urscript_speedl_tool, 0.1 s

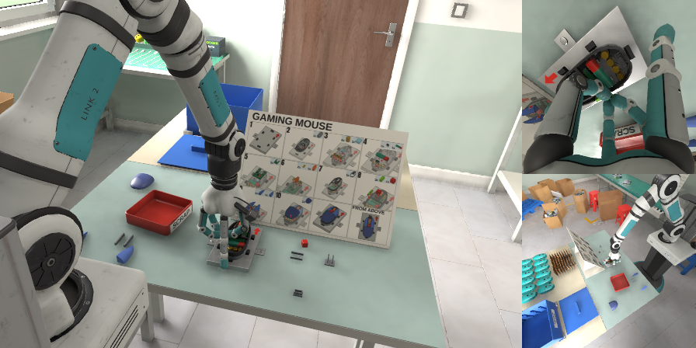R -51 624 771, 0 100 1, -98 0 21, 5, tips 0 -9 132, 94 -31 144, 6 8 133, -7 9 133, -100 -33 140. Base. Camera 659, 3 50 87, 100 -7 0

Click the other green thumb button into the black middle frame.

speedl(in_tool([0.000, -0.004, 0.003, 0.00, 0.00, 0.00]), a=5)
rq_move(255)
set_thumb([0.000, 0.000, 0.000])
set_index([0.000, 0.000, 0.000])
set_middle([-0.001, -0.009, -0.012])
set_ring([0.000, 0.000, 0.000])
set_little([0.000, 0.000, 0.000])
set_base([0.000, 0.000, 0.00])
